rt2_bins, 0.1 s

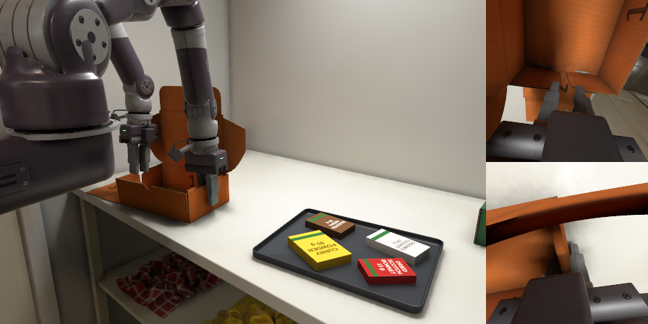R 452 -110 37, 0 -6 -100, -1 -100 6, 14. L 454 132 79, -11 0 -99, -99 1 11, 26. Base. Camera -203 -615 362, 82 51 -27, 53 -85 -1

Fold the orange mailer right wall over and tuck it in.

0 128 128 128 128 128 128 235 128 128 128 128 128 128 180 128 128 128
